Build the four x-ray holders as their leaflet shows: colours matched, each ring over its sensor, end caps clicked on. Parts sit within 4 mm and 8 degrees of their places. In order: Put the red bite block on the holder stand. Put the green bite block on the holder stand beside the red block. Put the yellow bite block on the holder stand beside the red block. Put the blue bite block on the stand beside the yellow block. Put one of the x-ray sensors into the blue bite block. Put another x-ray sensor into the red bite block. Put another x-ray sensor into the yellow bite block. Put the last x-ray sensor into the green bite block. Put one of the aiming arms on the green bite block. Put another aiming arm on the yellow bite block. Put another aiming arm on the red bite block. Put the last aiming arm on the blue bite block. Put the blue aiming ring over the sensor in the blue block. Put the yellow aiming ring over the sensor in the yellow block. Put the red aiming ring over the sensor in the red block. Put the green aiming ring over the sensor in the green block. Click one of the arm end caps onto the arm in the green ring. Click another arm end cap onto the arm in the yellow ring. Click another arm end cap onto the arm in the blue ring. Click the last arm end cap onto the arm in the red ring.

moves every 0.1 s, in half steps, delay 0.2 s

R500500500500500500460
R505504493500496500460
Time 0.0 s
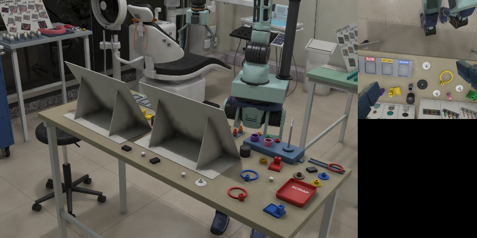C525 R520623730500600500594500467138e600543766

R511508481500488500460
R524518459500474500460
R537528436500460500460
R545534419500450500460
R547536415500446500460
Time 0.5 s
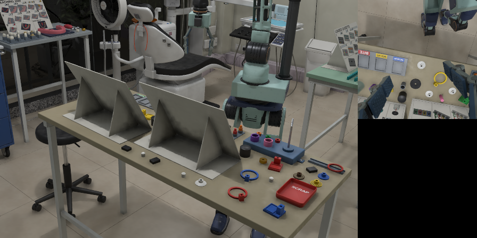C525 R524626723500600500598500481093e600543767

R550538414498444500460
R550538412498444500500
R550538414498444498500
R550538412498442498500
R548538413498444500500
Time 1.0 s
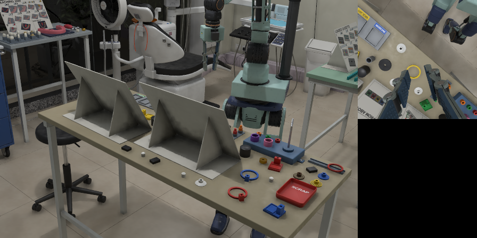C525 R537636699500600500595500532032e596542762

R550538412498444500500
R550538412498446500500
R550538412498444500500
R548536411498444500500
R548538411498444500500
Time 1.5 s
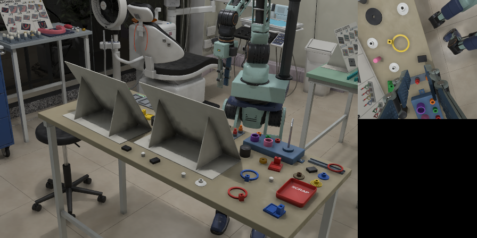C525 R551647675500600500565500576031e594542745

R548538409498444500500
R548538409498444500500
R548536411498444500500
R548538411498444500500
R548538411498444500500
